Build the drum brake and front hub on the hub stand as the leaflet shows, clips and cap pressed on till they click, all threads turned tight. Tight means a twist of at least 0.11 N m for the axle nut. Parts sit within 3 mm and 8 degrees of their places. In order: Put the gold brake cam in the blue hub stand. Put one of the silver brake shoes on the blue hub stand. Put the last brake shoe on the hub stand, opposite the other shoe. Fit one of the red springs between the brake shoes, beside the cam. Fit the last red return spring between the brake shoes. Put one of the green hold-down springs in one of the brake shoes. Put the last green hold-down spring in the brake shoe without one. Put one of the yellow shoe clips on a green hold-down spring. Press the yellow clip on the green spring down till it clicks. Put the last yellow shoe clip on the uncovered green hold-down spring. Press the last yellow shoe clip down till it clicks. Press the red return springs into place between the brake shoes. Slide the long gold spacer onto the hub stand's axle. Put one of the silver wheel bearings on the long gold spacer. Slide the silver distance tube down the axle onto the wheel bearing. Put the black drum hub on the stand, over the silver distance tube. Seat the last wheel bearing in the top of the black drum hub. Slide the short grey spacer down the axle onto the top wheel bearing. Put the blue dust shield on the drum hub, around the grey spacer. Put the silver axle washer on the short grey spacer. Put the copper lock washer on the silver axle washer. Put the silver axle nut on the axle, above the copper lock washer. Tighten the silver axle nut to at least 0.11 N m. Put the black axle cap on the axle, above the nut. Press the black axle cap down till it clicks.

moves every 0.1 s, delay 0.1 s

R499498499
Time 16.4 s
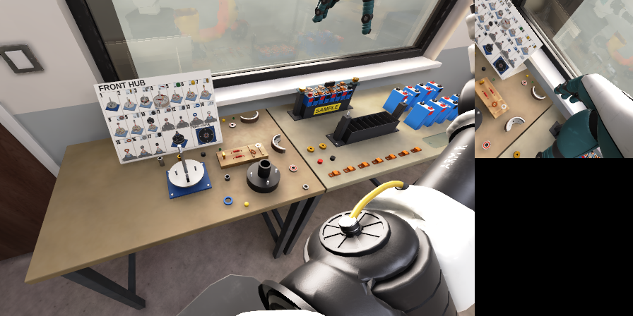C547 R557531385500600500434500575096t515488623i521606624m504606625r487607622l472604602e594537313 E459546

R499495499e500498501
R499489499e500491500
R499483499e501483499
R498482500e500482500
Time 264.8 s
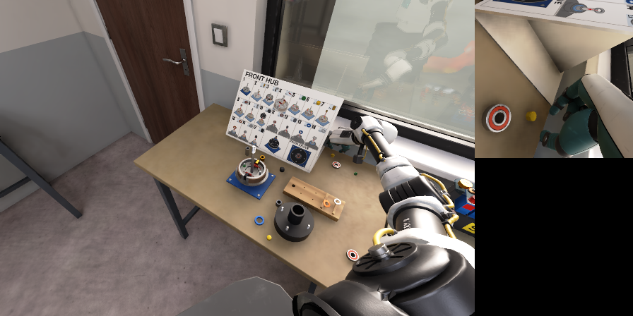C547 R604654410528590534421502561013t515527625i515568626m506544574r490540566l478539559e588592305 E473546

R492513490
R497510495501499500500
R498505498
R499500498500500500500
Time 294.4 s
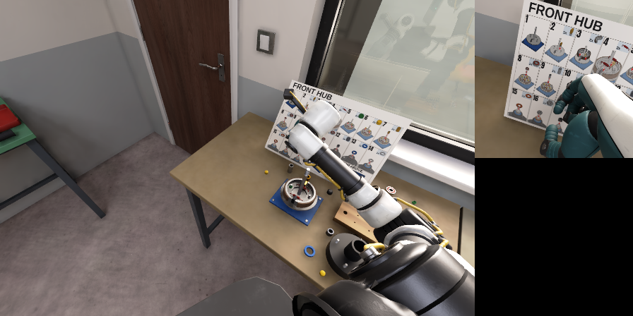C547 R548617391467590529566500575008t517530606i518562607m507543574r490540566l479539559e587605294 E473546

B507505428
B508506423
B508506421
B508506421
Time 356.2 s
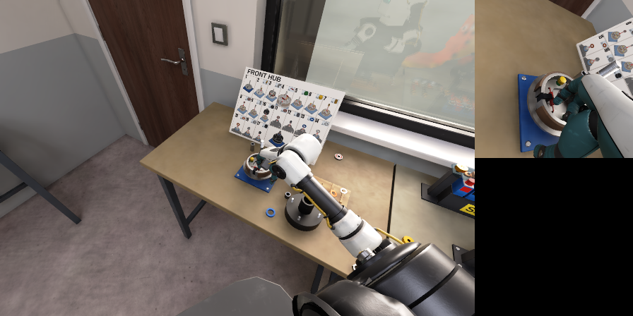C547 R525644369495600498453500588043t515507624i516586625m506544575r490540566l479539560e578618283 E473546

hold
hold
Ri499500501
hold
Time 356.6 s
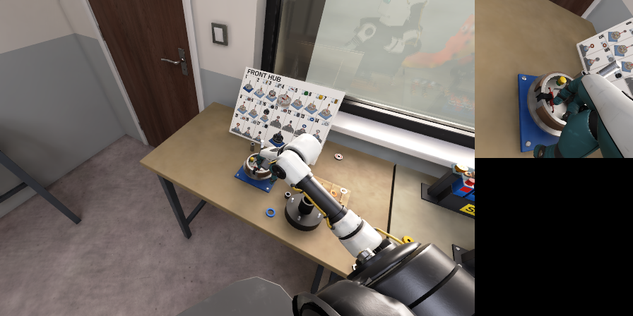C547 R525644369495600498453500588043t515507624i516586625m506544575r490540566l479539560e578618283 E473546

hold
R500500500
hold
R499500500
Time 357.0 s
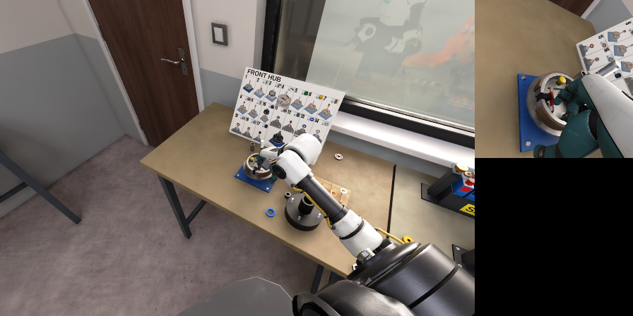C547 R525644369495600498453500588043t515507624i514587626m506544575r490540566l479539560e579618283 E473546

hold
hold
R499496499i501499500
R499492499
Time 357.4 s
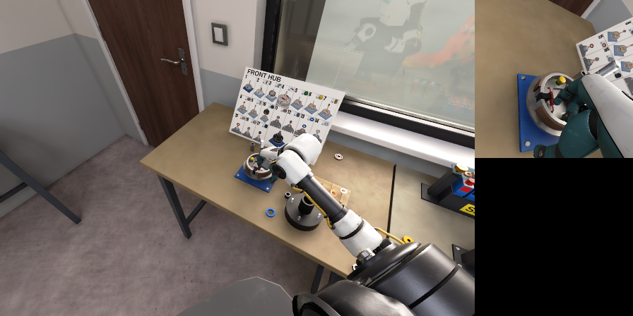C547 R525644369495600498453500588043t515507624i515587626m506544575r490540566l479539560e579618283 E473546

R498488498
R496487497
R497490497
hold
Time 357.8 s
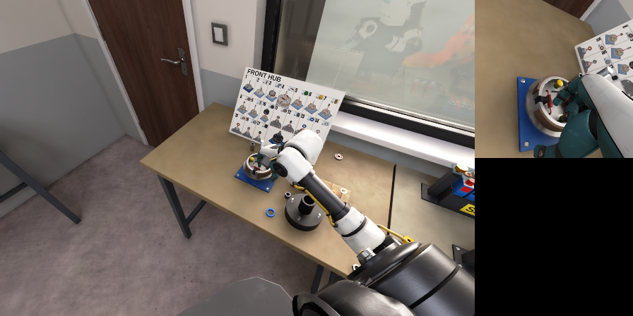C547 R524640368495600498453500588042t515507624i515586626m506544575r490540566l479539560e580617284 E473546

hold
hold
R496487499499502500500
R492474498499503500500
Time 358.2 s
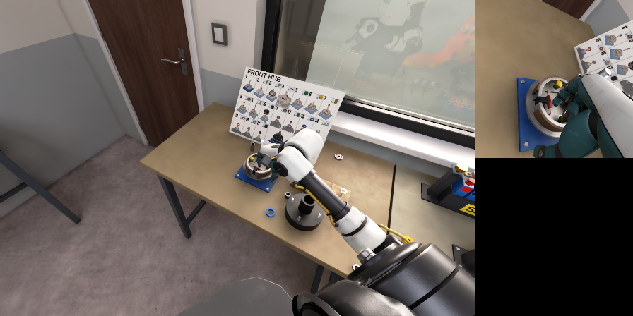C547 R525639368496600497453500588042t515507624i515586626m506544575r490540566l479539560e580617284 E473546

R489460499500504500500
R489453501500505501500
R494450507499504502500
R502454515499503502500
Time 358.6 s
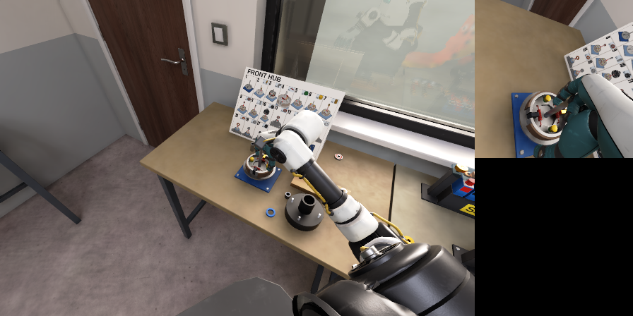C547 R521623368494600497459500591042t515507624i515586626m506544575r490540566l479539560e576616291 E473546

R514472525498500503500
R522496530498497504500
R524520527498495504500
R520536518499495504500
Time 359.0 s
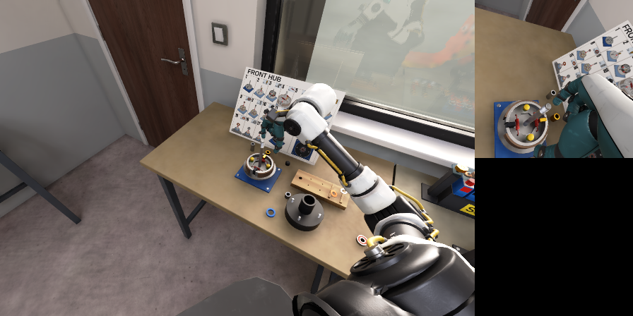C547 R528617380489599494457501590042t515507624i515586626m506544575r490540566l479539560e586602300 E473546

R513546507499497503500
R506547498499498502500
R500539492500499502500
R497527491
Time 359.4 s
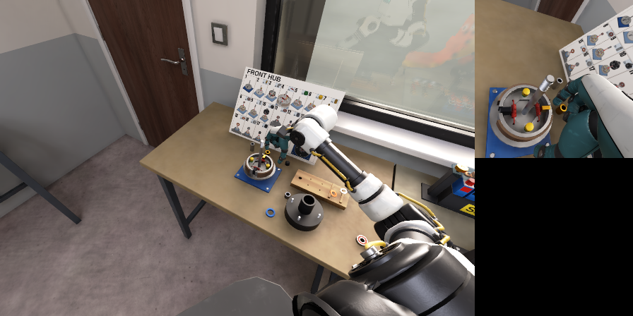C547 R532634381486599491453501588042t515507624i515586626m506544575r490540566l479539560e587604296 E473546

R497514494500500501500
hold
hold
hold
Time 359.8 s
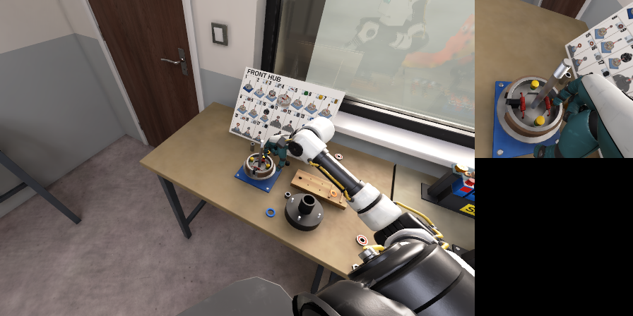C547 R531639379485598491453500588042t515507624i515586626m506544575r490540566l479539560e587607292 E473546

R499505499
R498511498
R498511498
R499506499
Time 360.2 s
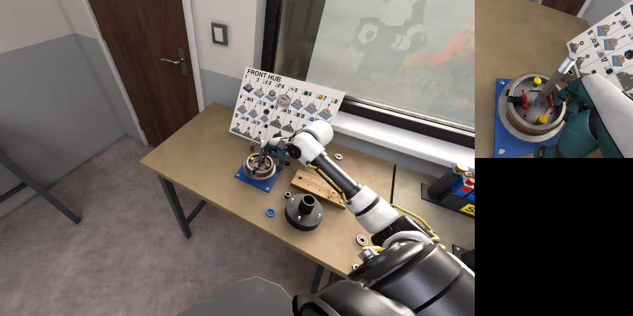C547 R531643379485598491453500588042t515507624i515586626m506544575r490540566l479539560e586609291 E473546

R499503500
R499502500
R499501499i500501500
R499501498
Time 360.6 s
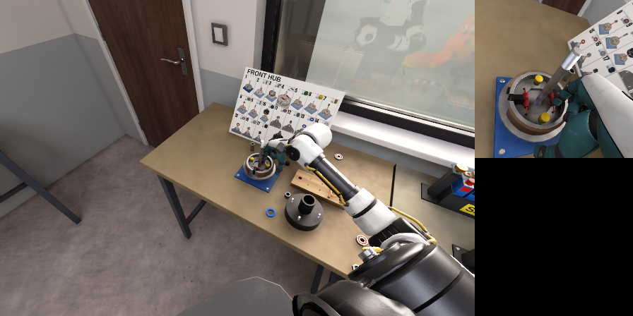C547 R531644379484598492453500588042t515507624i515585626m506544575r490540566l479539560e585610291 E473546

R498501497i500502500
hold
R498501497i500502500
R498501497
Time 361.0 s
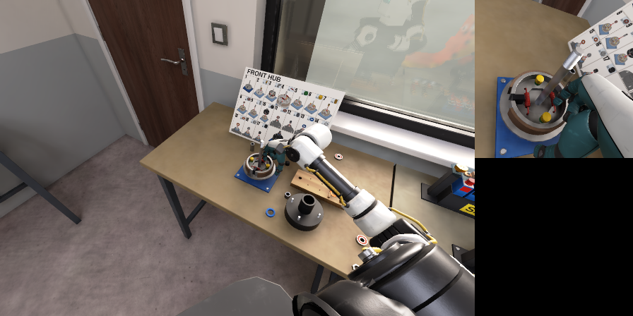C547 R531644379484598492453500589042t515508624i515586625m506544575r490540566l479539560e585610290 E473546

R498501497
hold
R498501498
R499500498
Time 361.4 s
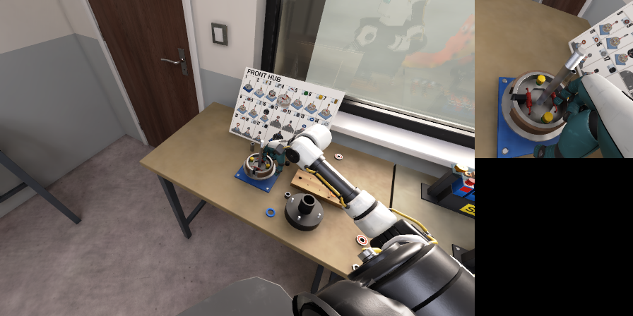C547 R530644378484598492454499589043t515508624i515588625m506544575r490540566l479539560e585610290 E473546

R499497499i501499500
R499493500
R501488502
R502487504i500499500
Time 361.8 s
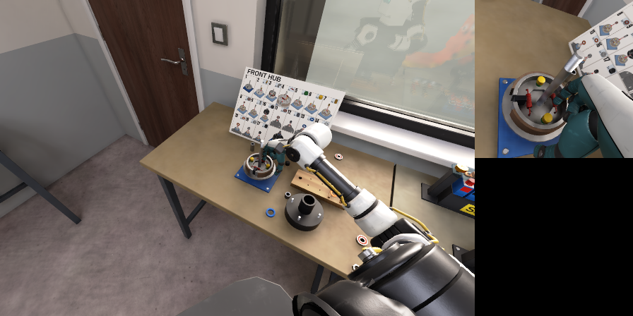C547 R530643378484598492453500588043t515507624i515587625m506544575r490540566l479539560e586609290 E473546

R501490503
R500495501
hold
hold
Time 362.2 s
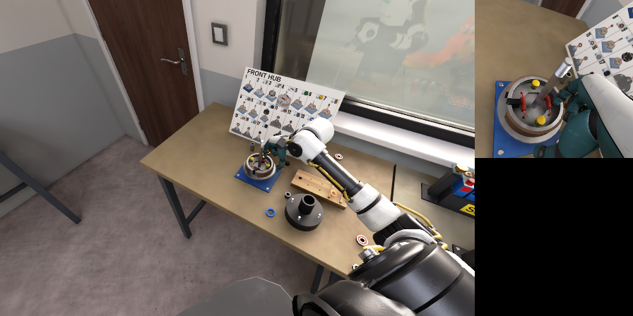C547 R531640379485598491453500588043t515507624i515586625m506544575r490540566l479539560e587607292 E473546

hold
hold
R500499499
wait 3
R499504499
R499509498
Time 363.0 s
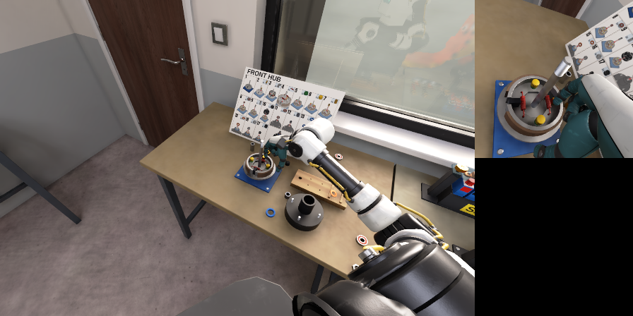C547 R531640379485598491453500588043t515507624i515586625m506544575r490540566l479539560e587607292 E473546

R499509498
R499505499500500499500
R499503500
R499502499
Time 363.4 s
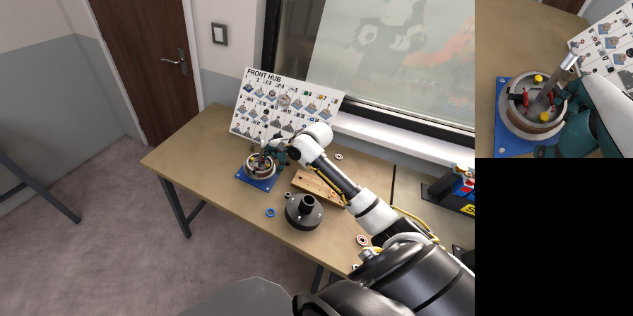C547 R531644379485598491453501588043t515507624i515586625m506544575r490540566l479539560e585609291 E473546

R499501499
R499501498
hold
hold
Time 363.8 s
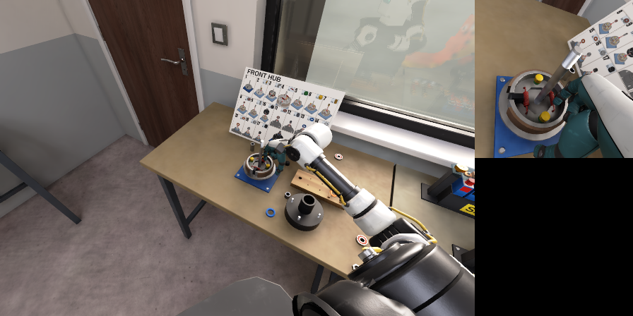C547 R531644379485599492453500588043t515507624i515586625m506544575r490540566l479539560e585610291 E473546

hold
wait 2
R499501498i499500500
R498501498
hold
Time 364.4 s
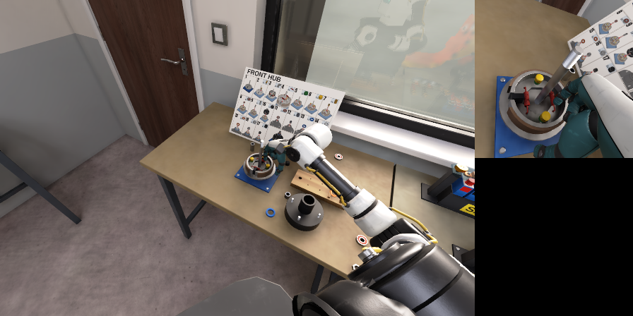C547 R531644379485599492454500589043t515507624i514586625m506544575r490540566l479539560e585610290 E473546

R499501498
Ri501500501
hold
hold
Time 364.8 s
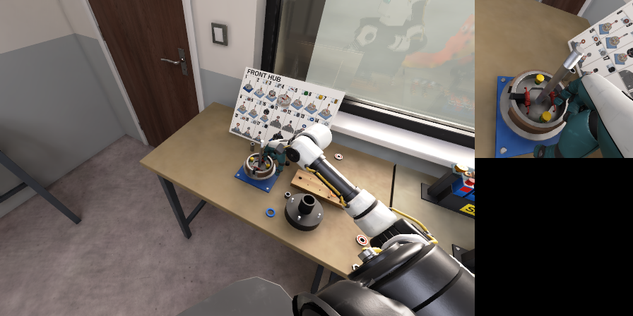C547 R531644379485599492454500589043t515507624i514587626m506544575r490540566l479539560e585610290 E473546

hold
Ri502500500
hold
hold
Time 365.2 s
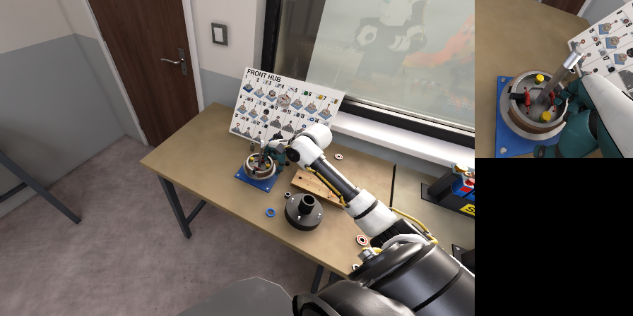C547 R531644379485599492454500589043t515507624i515587626m506544575r490540566l479539560e585610290 E473546

hold
hold
hold
hold
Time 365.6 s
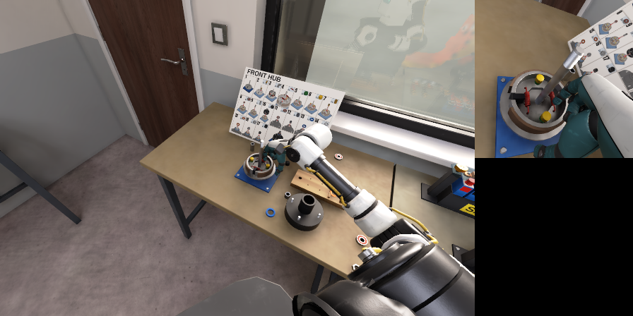C547 R531644379485599492454500589043t515507624i516586626m506544575r490540566l479539560e585610290 E473546

hold
Ri500500499
R499501499i499500499
R499501498
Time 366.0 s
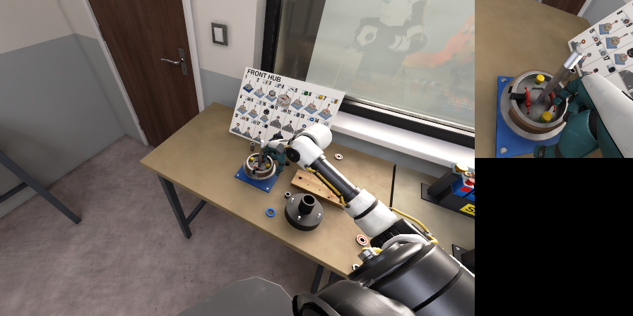C547 R531644379485599492453500589043t515507624i516586625m506544575r490540566l479539560e585610290 E473546

hold
hold
Ri499500501
hold
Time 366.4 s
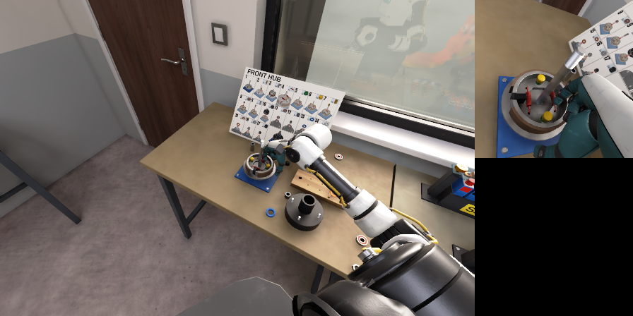C547 R531644378485599492453500588043t515507624i515587625m506544575r490540566l479539560e586610290 E473546

R499501499
Ri500499500
hold
hold
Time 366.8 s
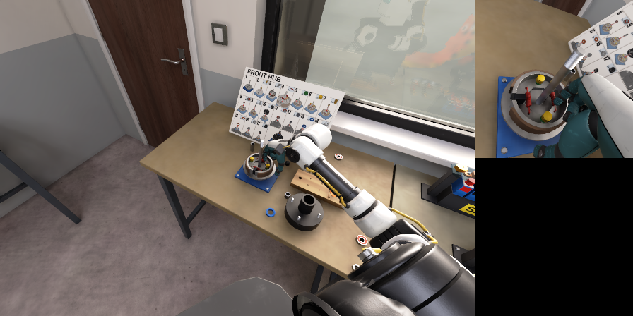C547 R531644379485599492453500589043t515507624i514587625m506544575r490540566l479539560e585610290 E473546

hold
Ri501499500
hold
hold
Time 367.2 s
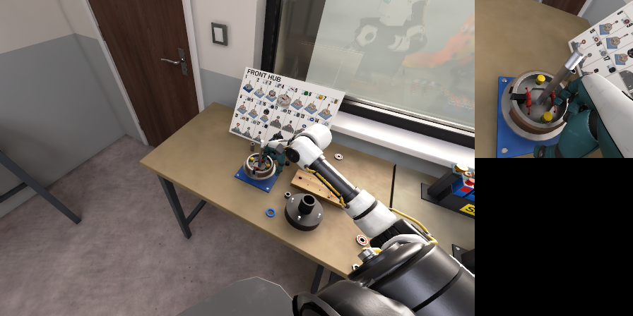C547 R531644379485599492453500589043t515507624i515586625m506544575r490540566l479539560e585610290 E473546

hold
hold
R499501498i500500501
hold
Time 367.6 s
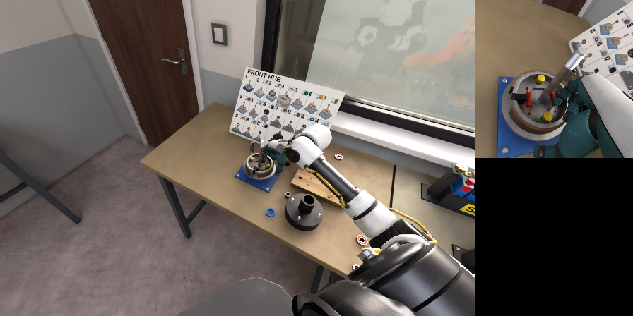C547 R531644378485599492453500588042t515507624i515586625m506544575r490540566l479539560e585610290 E473546

hold
R500501499
hold
hold
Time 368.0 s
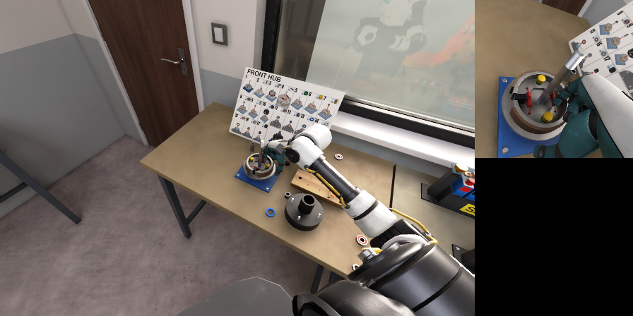C547 R531644378485599492453500589042t515507624i515586626m506544575r490540566l479539560e585610290 E473546

Ri500500499
R499500499
R499496499i500501499
R500491500
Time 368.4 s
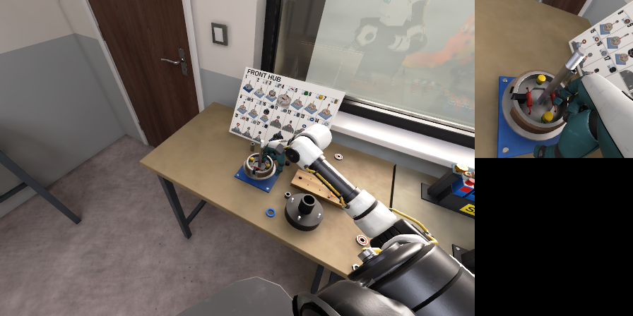C547 R531644378485598492453500589043t515507624i515586625m506544575r490540566l479539560e585610290 E473546

R502487503
R502488504
hold
Ri500499501
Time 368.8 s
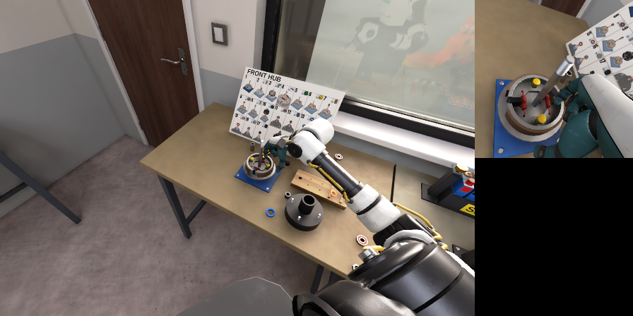C547 R531640379485599491453501588043t515507624i515587625m506544575r490540566l479539560e587607292 E473546

hold
R499498499
R499501499
R498506498
R497509497
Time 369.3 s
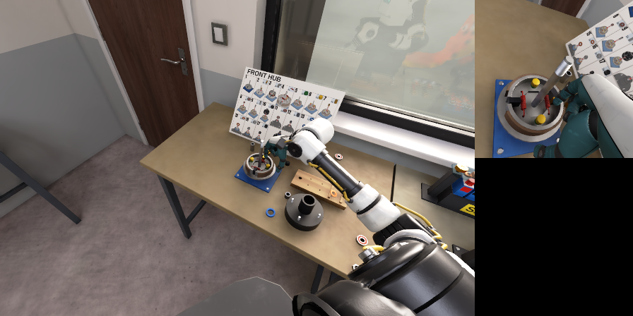C547 R531641379485599491453501588042t515507624i515586626m506544575r490540566l479539560e587607292 E473546

R498507497
R499504498
R499502499
R499501499
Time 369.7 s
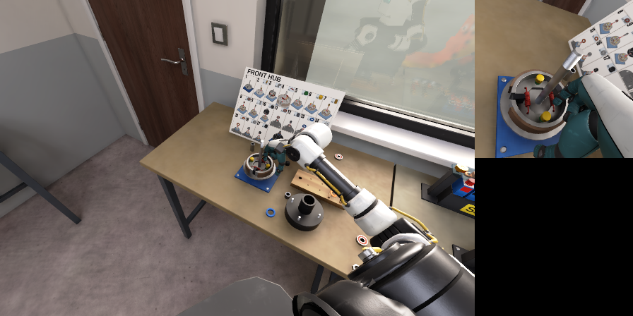C547 R531644378485599491453501588042t515507624i515586626m506544575r490540566l479539560e585609290 E473546

R499501499
R498501498
Ri500501499
R498501498
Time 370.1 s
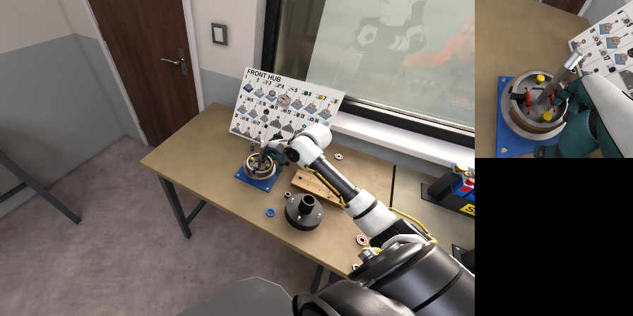C547 R531644378485599492453500589042t515507624i515586626m506544575r490540566l479539560e585610290 E473546

hold
R499498498
R499494499
R500490500
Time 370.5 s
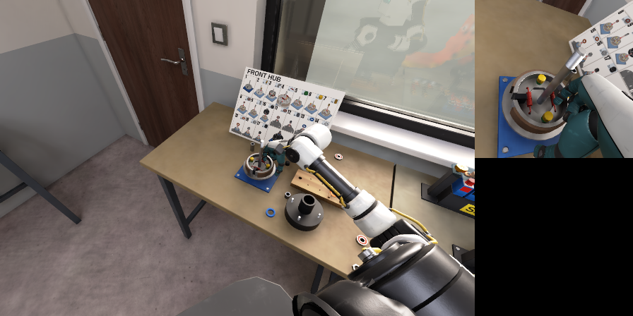C547 R531644378485599491454501589043t515507624i515586625m506544575r490540566l479539560e585610290 E473546

R501487503i500500501
R502488504
hold
hold
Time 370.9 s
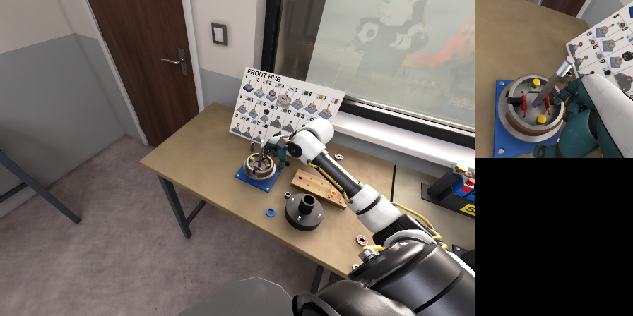C547 R531640379485599491453501588043t515507624i515587626m506544575r490540566l479539560e587607292 E473546

hold
R498504497
R497509496
R497509497
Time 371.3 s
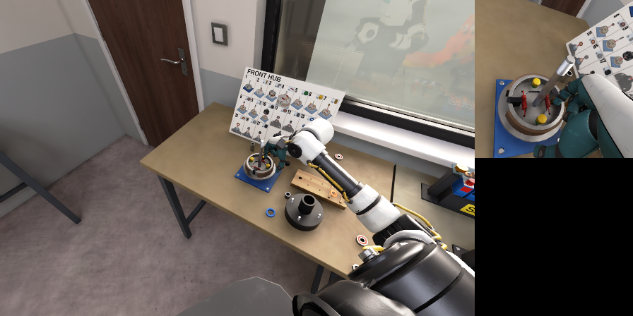C547 R531641379485598491453501588043t515507624i515587626m506544575r490540566l479539560e587607292 E473546

R498505498
R499503499
R499502499
R499500500
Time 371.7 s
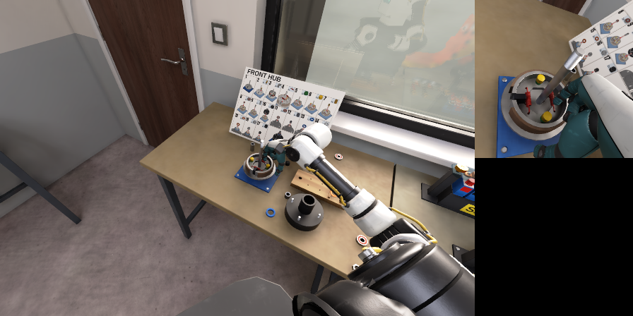C547 R531644378485599491453501588043t515507624i515586626m506544575r490540566l479539560e585610290 E473546

R500500500
R500500501
R500500501
R500500500i500500499
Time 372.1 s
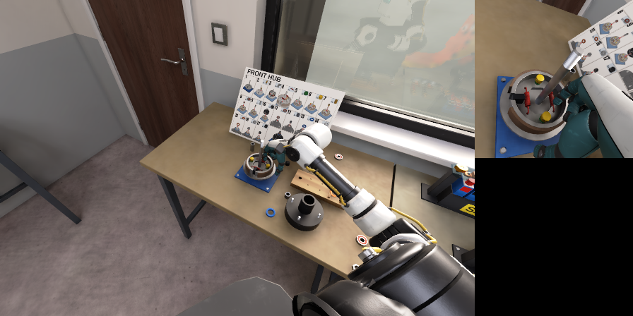C547 R531644379485599492453500588043t515507624i515586626m506544575r490540566l479539560e585610291 E473546

hold
hold
hold
hold
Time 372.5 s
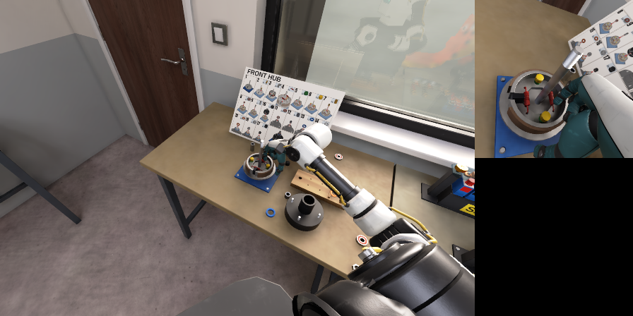C547 R531644379485599492453501588043t515507624i515587625m506544575r490540566l479539560e585610291 E473546

hold
R499499500i500499501
hold
R500499500
R500500500
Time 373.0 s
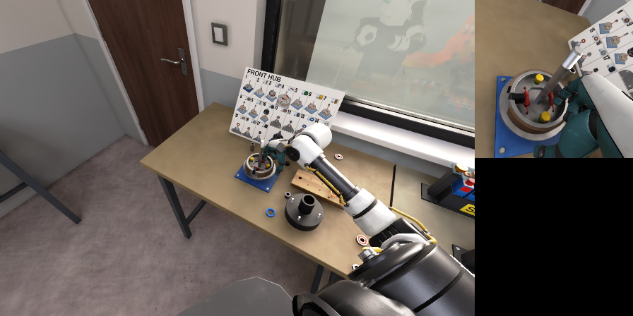C547 R531644379485599492453501588043t515507624i515586626m506544575r490540566l479539560e585609291 E473546

Ri499500500
hold
Ri499500500
hold
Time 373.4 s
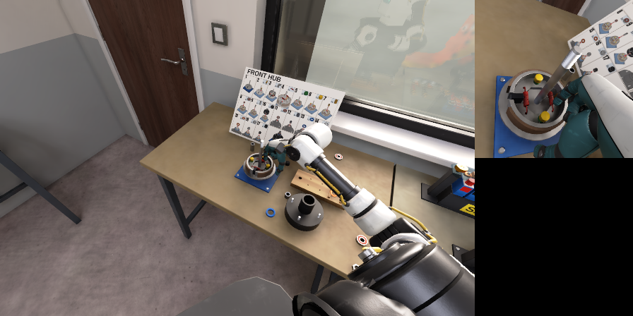C547 R531644379485599492453500588043t515507624i515586626m506544575r490540566l479539560e585609291 E473546

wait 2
R499500500
R500500501
hold
Ri500501500
hold
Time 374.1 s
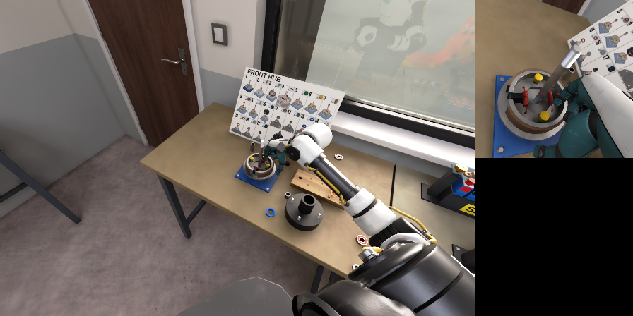C547 R532644380485599491453501588042t515507624i514585626m506544575r490540566l479539560e585610291 E473546

hold
hold
hold
Ri501501499
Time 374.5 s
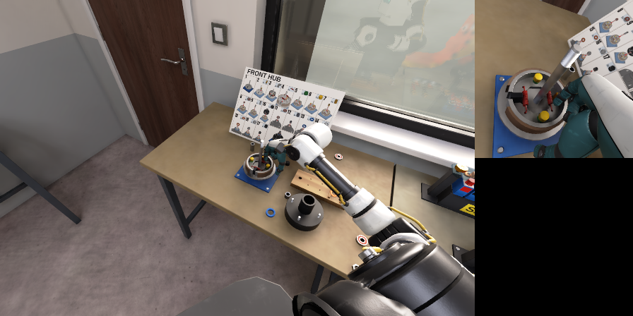C547 R532644379485599491453501589042t515508624i515586626m506544575r490540566l479539560e585610291 E473546

hold
hold
R499498500i500502500
hold
hold
